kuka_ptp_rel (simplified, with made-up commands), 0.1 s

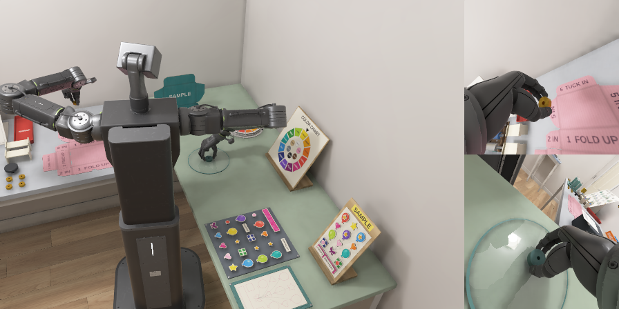R joints 80 91 -119 127 108 -45 -80, 265 -276 13, -1 -1 -100, -11 99 -1, 30, tips 13 16 105, 20 58 106, 5 58 106, -8 34 56, -18 33 50. L joints 110 65 -112 116 59 -81 90, 520 321 198, 0 0 -100, -82 -57 0, 18, tips 12 -24 104, 20 -53 105, 5 -55 105, -9 -36 47, -18 -35 43. Torso joints 730. Base. Camera -1215 -85 1265, 76 -16 -64, -16 -99 5

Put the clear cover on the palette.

R: PTP_REL {A1 -0.03, A2 -0.05, A3 0.00, A4 0.00, A5 -0.03, A6 0.05, A7 0.05}
R: GRIP(14.9)
L: PTP_REL {A1 -0.01, A2 -0.04, A3 0.00, A4 -0.06, A5 0.01, A6 0.02, A7 -0.01}
L: GRIP(3.0)
